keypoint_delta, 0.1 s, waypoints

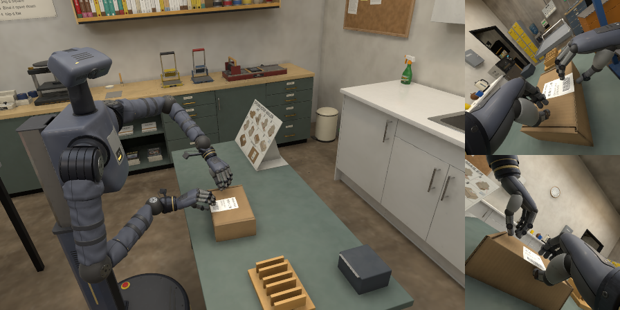R -143 765 1014, 75 64 15, 63 -77 12, 32, tips 15 23 125, 21 70 126, 4 70 125, -13 70 122, -27 73 109. L -97 749 1110, 18 94 -28, -52 34 79, 8, tips 15 -34 124, 21 -57 126, 4 -57 126, -13 -57 122, -27 -59 109. Base. Camera 1664, -3 47 88, 100 6 0

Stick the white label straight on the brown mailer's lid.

R500499499496503500502497503t500500500i500500500m500500500r500500500l500500500 L496529490503497491494502502t500494500i500506500m500505500r500506500l500505500 B500500500
